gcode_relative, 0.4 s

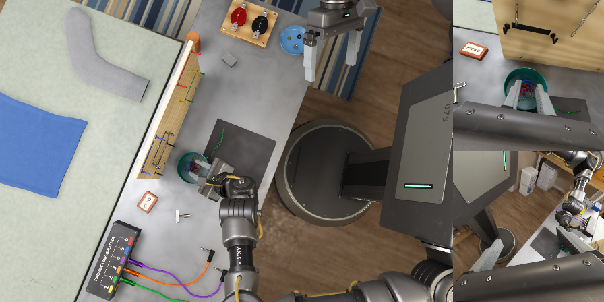R 344 -133 392, -25 73 -63, 74 57 37, 110. L 604 130 61, 70 -19 -69, -27 -96 0, 30. Base. Camera 513 142 1088, 1 -8 -100, -98 -20 0

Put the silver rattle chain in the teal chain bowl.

T2 G91 G1 X1.9 Y-36.3 Z64.7 A-0.3 B-1.1 C2.8 S29.8
